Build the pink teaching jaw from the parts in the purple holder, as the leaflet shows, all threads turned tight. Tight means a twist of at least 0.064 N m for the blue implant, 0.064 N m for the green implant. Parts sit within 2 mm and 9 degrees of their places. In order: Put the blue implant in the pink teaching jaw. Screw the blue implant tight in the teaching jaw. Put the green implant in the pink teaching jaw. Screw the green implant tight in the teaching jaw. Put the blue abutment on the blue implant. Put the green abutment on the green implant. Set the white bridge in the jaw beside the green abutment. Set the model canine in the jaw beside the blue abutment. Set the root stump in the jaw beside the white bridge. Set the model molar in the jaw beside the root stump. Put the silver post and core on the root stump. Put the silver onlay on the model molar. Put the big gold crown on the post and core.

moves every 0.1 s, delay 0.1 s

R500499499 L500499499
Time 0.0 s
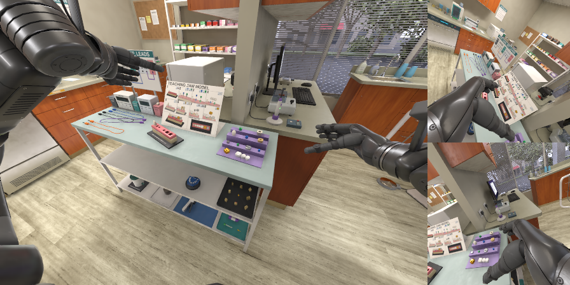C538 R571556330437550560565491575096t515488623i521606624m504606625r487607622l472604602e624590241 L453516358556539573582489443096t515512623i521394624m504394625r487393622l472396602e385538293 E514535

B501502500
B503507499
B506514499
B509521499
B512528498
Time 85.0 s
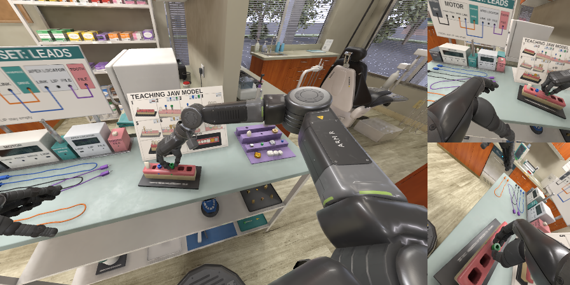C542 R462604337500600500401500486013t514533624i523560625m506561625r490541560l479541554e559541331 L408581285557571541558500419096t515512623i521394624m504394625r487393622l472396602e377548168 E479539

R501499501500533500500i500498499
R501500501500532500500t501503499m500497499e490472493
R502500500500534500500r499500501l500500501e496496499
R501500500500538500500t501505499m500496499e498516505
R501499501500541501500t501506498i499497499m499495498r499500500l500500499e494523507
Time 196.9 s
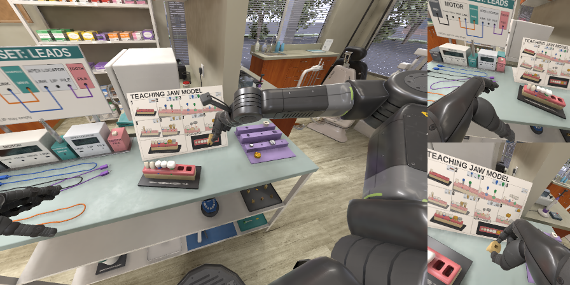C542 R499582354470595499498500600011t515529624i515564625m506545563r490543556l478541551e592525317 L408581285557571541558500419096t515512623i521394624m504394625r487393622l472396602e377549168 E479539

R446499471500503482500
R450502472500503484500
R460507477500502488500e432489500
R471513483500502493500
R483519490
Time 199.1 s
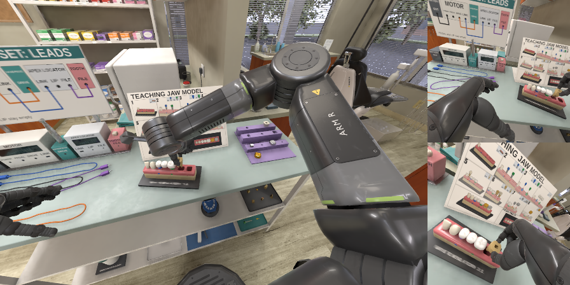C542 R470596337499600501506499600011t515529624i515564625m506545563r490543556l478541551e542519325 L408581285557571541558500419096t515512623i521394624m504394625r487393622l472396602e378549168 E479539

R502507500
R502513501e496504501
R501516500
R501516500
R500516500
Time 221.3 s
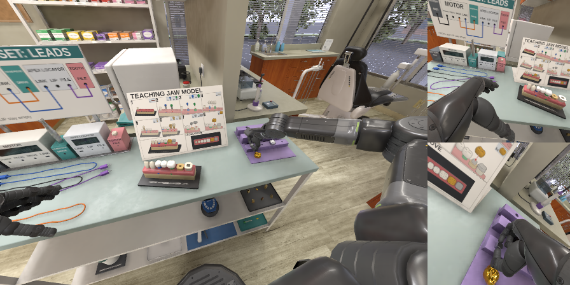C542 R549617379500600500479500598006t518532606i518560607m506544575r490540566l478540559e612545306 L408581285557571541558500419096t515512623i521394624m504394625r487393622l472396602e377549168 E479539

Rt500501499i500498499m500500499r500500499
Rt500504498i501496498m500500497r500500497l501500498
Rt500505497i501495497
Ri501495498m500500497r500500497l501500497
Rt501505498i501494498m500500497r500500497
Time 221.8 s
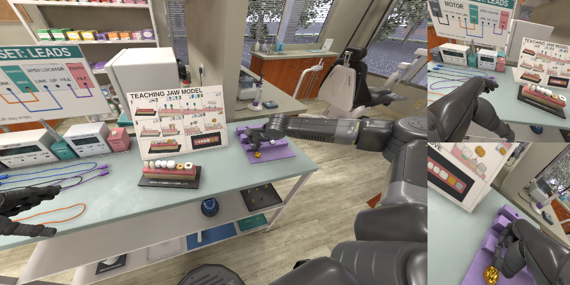C542 R549618378500600500479500598004t518533606i518559607m506544572r490540564l479540558e612545305 L408581285557571541558500419096t515512623i521394624m504394625r487393622l472396602e377549168 E479539

Rm500500497l501500498
Rt500504498m500500497r500500497l500500498
Rm500500497l500500498
R500499500
R500489500m500500497r500501497l500501498
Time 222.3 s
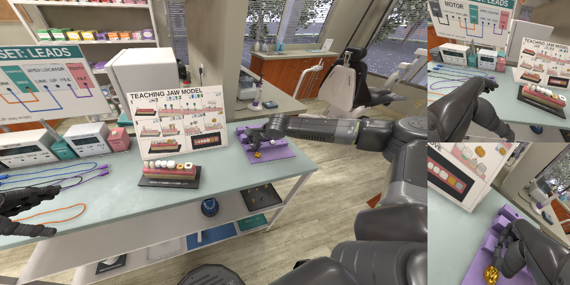C542 R549617378500600500479500598004t518533606i518559607m506544568r490540560l479540554e612545306 L408581285557571541558500419096t515512623i521394624m504394625r487393622l472396602e377549168 E479539

R499476500
R495462498i501493497m500500497l500501498
R490455495500501502500
R479455489499502506500m500501498r500501499l500501499
R470460484498503510500
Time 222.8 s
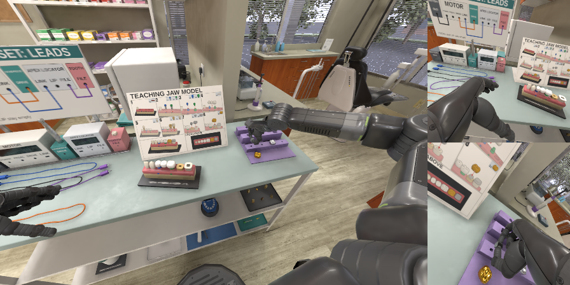C542 R548605377499600500479500598004t518533606i518559608m506544564r490541557l478541552e613543304 L408581285557571541558500419096t515512623i521394624m504394625r487393622l472396602e377549168 E479539

R464472481497504515500e500492499
R462483480496504519500t500504498r499502499l500500499
R461493479496504521500
R461499479497504521500
R461500479497504521500
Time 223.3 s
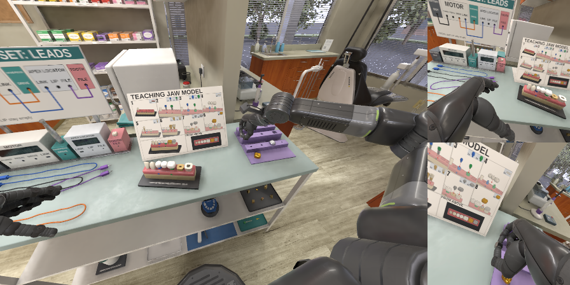C542 R530593368474597496485500599004t518533606i518559608m506545563r490543556l478542551e613541304 L408581285557571541558500419096t515512623i521394624m504394625r487393622l472396602e377549168 E479539

R459501478498504519500
R454500476499505513500e485497515
R449500474499505505500
R448499474500505494500
R450499476500504485500
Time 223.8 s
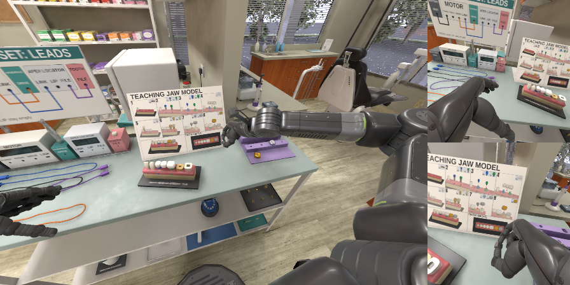C542 R508593357451587497493500600004t518533606i518559608m506545563r490543556l478542551e608541309 L408581285557571541558500419096t515512623i521394624m504394625r487393622l472396602e377549168 E479539

R453498478501504481500e427472539
R453498478500504479500e419467533
R456499479500504479500
R456499479500504479500
R459499480500504482500
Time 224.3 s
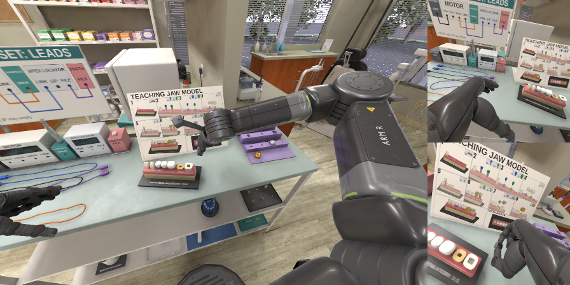C542 R486593346478598499500501600004t518533606i518559608m506545563r490543556l478542551e574529326 L408581285557571541558500419096t515512623i521394624m504394625r487393622l472396602e377549168 E479539

R463503481500503485500
R472511485500503490500
R481518490e465505500
R491522495e480509501
R497521498e490510502
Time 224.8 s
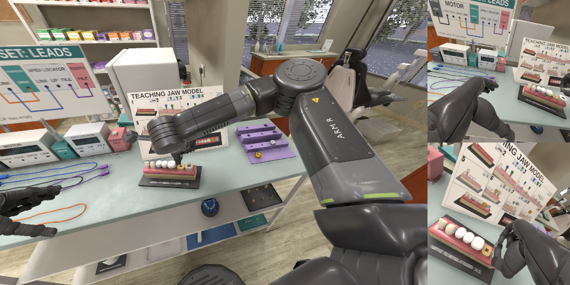C542 R471597338500600500506500600004t518533606i518559608m506545563r490543556l478542551e545526328 L408581285557571541558500419096t515512623i521394624m504394625r487393622l472396602e378549168 E479539

R500514500e495506501
R500506500e497502500
R500500500500500500500e498501500
hold
hold
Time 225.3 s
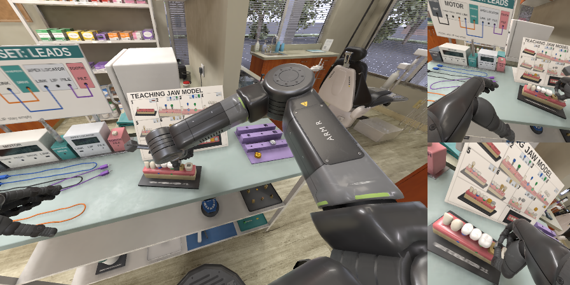C542 R470603337500600500506500600004t518533606i518559608m506545563r490543556l478542551e542529328 L408581285557571541558500419096t515512623i521394624m504394625r487393622l472396602e378549168 E479539

hold
hold
R502499500
Ri502493495
R502499500
hold
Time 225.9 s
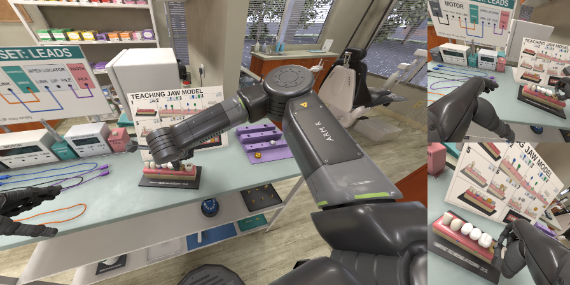C542 R470603337500600500506500600004t518533606i519559608m506545563r490543556l478542551e542529328 L408581285557571541558500419096t515512623i521394624m504394625r487393622l472396602e378549168 E479539

hold
R502500501502499499500
R502501501504499499500
R502503501504499499500
R502505500
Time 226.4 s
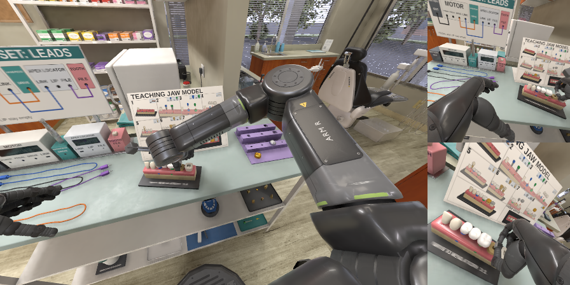C542 R470603337501600503505497600004t518533606i519559607m506545563r490543556l478542551e542529328 L408581285557571541558500419096t515512623i521394624m504394625r487393622l472396602e378549168 E479539

R502506500
R501506500
R501506501
R501506501
R501504500
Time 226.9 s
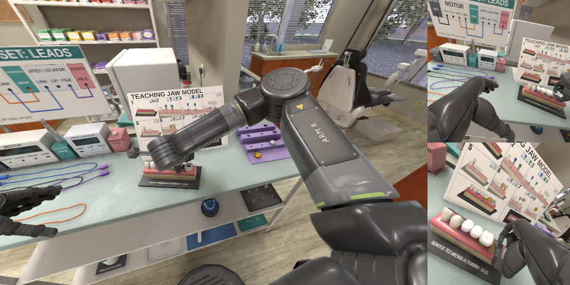C542 R471607338501600504505495600004t518533606i519559607m506545563r490543556l478542551e541530328 L408581285557571541558500419096t515512623i521394624m504394625r487393622l472396602e378549168 E479539

hold
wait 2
Rt500502499i500496498
Rt500500499i500499500
Rt500499500i500501500
Rt500498500i500502500
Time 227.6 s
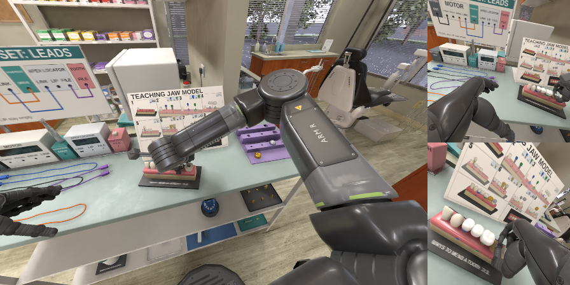C542 R471607337501600504505496600004t518533606i519559608m506545563r490543556l478542551e541531329 L408581285557571541558500419096t515512623i521394624m504394625r487393622l472396602e378549168 E479539

Rt500497501i500503500
Rt500496501i500503500
Rt500497500i500504500m500499502r500499501l500499501
Rm500499503r500499502
Rt500498500
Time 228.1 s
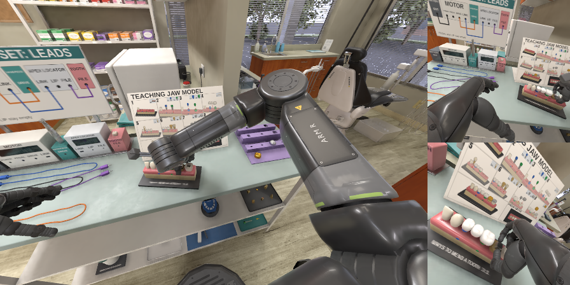C542 R471607337501600504505496600010t518529606i519563608m506545563r490543556l478541551e541531329 L408581285557571541558500419096t515512623i521394624m504394625r487393622l472396602e378549168 E479539

Rt499500500i499501500m500500504r500500503l501499503
R501495500m500500506r500499504
R501487500m500500506r500499503
R501478501m500500505r500500502l501499505
R501471500r500500502e504482495
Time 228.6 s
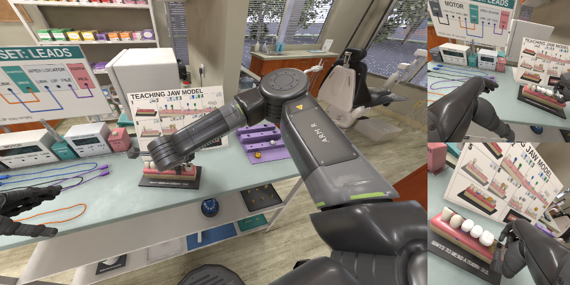C542 R471605337501600504505496600011t517529606i518565608m506544571r490541561l478540554e541530328 L408581285557571541558500419096t515512623i521394624m504394625r487393622l472396602e378549168 E479539

R501471500m500500502
R501475500r500500502
R501484500r500500502l500500501
Rr500500502l500500501
hold
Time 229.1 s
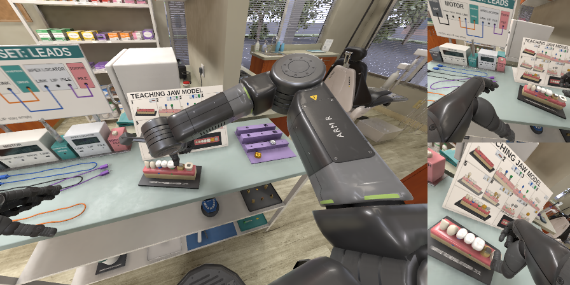C542 R471594337501600505505495600011t517529606i518565608m506544574r490541563l479539559e543523327 L408581285558571541558500419096t515512623i521394624m504394625r487393622l472396602e378549168 E479539

Rr500500501
Rr500499501
Ri499501500
Rt500497504i498505506
Rt501487514i497516515
Rt502475518i497531516
Rt501467513i499534509r500500501
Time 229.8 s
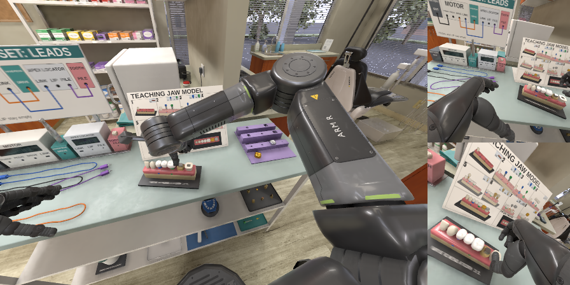C542 R471593337501600504505496600024t518522615i515576619m506544574r490540565l478539559e543523327 L408581285557571541558500419096t515512623i521394624m504394625r487393622l472396602e378549168 E479539

Rt498472504
Rt496483499
Rt497492498
hold
R502498501t500506501i501498501
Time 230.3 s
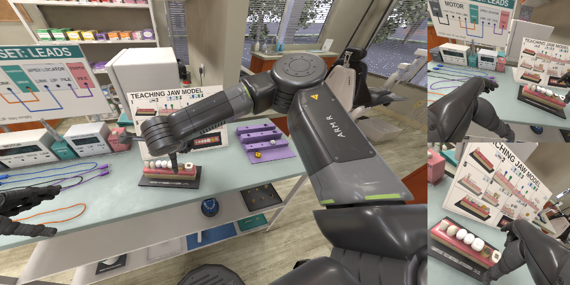C542 R471593337501600504505496600072t515489623i515605624m506544574r490540566l478539559e543523327 L408581285557571541558500419096t515512623i521394624m504394625r487393622l472396602e378549168 E479539

R508492503500499500500t500512501i500492501
R516486507500499502500t500516501i500488501
R533488514500498507500t500513500i500488500
R548494520499496512500t500512500i500488500e574505498
R558499524499496516500t500514500i500487500e591516492
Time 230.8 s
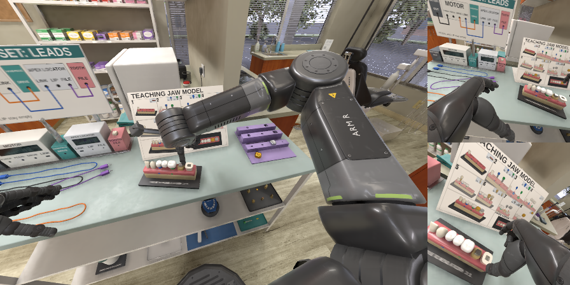C542 R479589341496600504503496600048t515505624i515592625m506544574r490540566l478539559e553522327 L408581285558570541558500419096t515512623i521394624m504394625r487393622l472396602e378549168 E479539

R560500524499495519500t500514500i500486500e596523481
R559501524499496521500t500506500i500487500e597532470
R558501524499496521500t500503500i500495500e591535459
R558500524499496521500t500501500i500496500e581536450
R558501524499496519500e568533446
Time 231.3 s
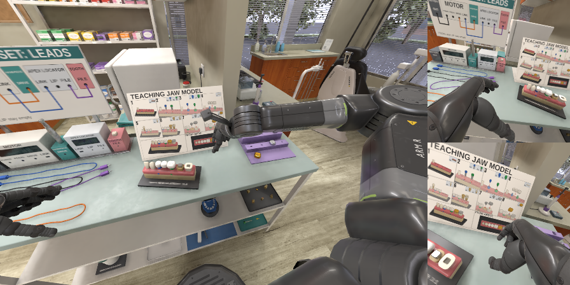C542 R505590352464593501496497600027t515518624i515575625m506544574r490540566l478539559e597534316 L408581285557571541558500419096t515512623i521394624m504394625r487393622l472396602e377549168 E479539

R559501525499496514500t499500500e552527449
R559501526499496508500t500505499i500494499m500500499r500500498l501500499e537520456
R555499526499496498500t500501500i500499500m500500501r500500499l501500500
R554499526500496490500t500505500i500496500m500499500
R552498525501496483500t500499501i500502501m500500501r500500501l500500501
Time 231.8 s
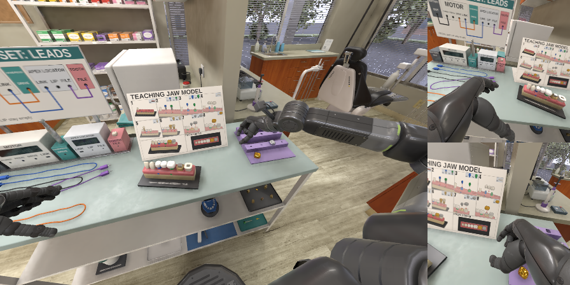C542 R532590364452588497490498599022t515521624i515571625m506544574r490540565l479539559e620546295 L408581285557571541558500419096t515512623i521394624m504394625r487393622l472396602e377549168 E479539

R553498525502496480500
R552498525502496479500t500498500
R552500524502497479500i500501500
R548502523503497480500
R544505521503497482500
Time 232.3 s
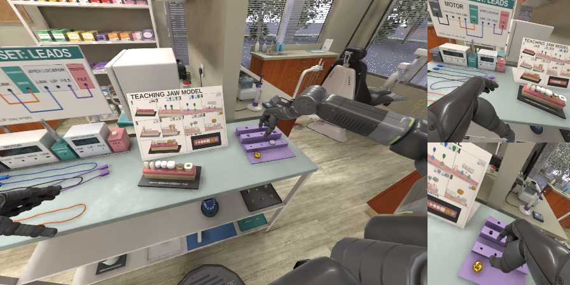C542 R559590376482598497483500599024t515520624i515573626m506544574r490540566l479539560e621546293 L408581285557571541558500419096t515512623i521394624m504394625r487393622l472396602e377549168 E479539

R536509517502497487500
R528513513501498491500
R520518510501499495500
R515522508501499497500
R511526505e500501500
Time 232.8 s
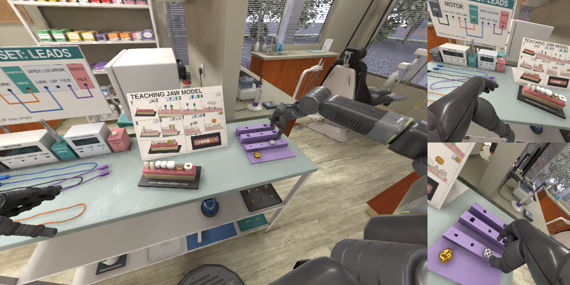C542 R574596383499600500480500598024t515520624i515573626m506544574r490540566l479539560e621547293 L408581285557571541558500419096t515512623i521394624m504394625r487393622l472396602e377549168 E479539

R507528503
R503526502
R501523501
R500513501
R499505500
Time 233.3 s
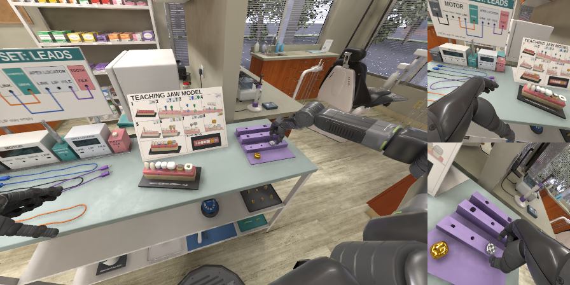C542 R577609385500600500479500598024t515520624i515573626m506544574r490540566l479539560e621549294 L408582285557571541558500419096t515512623i521394624m504394625r487393622l472396602e377549168 E479539

R499500500
hold
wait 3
R498499501
hold
hold
